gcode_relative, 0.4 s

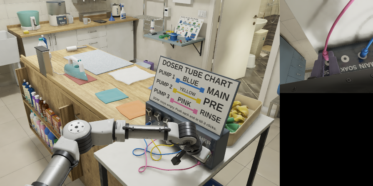R 889 246 58, 48 19 -86, -37 93 0, 12. Camera 411 -353 736, 30 84 -45, 94 -34 0

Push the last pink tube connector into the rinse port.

G91 G1 X7.9 Y2.5 Z-0.1 A0.3 B-0.6 C0.0 S0.0
